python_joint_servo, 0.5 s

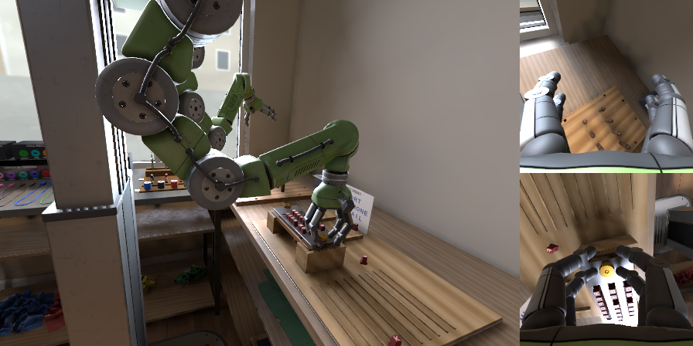R joints -5 -31 58 81 127 139 -37, 404 -169 103, 0 0 -100, -98 20 0, 28, tips 19 -22 147, 18 22 146, -18 22 147, -18 -22 146. L joints 42 4 35 103 146 109 -106, 499 572 352, 59 52 -62, 78 -57 26, 126, tips 18 74 147, 18 -74 147, -18 -74 147, -18 74 147. Torso joints 763. Base. Camera 26 -619 425, 36 89 -27, 93 -36 5
right.servo_j([-0.085, -0.536, 1.014, 1.417, 2.208, 2.433, -0.648])
right.gripper.move(0.028)
right.move_thumb(0.019, -0.022, 0.147)
right.move_index(0.018, 0.022, 0.146)
right.move_middle(-0.018, 0.022, 0.147)
right.move_ring(-0.018, -0.022, 0.146)
left.servo_j([0.734, 0.063, 0.610, 1.794, 2.540, 1.896, -1.851])
left.gripper.move(0.126)
left.move_thumb(0.018, 0.074, 0.147)
left.move_index(0.018, -0.074, 0.147)
left.move_middle(-0.018, -0.074, 0.147)
left.move_ring(-0.018, 0.074, 0.147)
torso.move(0.763)
base.move(0.000, 0.000, 0.000)

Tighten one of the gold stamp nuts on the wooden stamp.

right.servo_j([-0.096, -0.557, 1.169, 1.226, 2.293, 2.319, -1.658])
right.gripper.move(0.027)
right.move_thumb(0.019, -0.022, 0.146)
right.move_ring(-0.018, -0.023, 0.147)
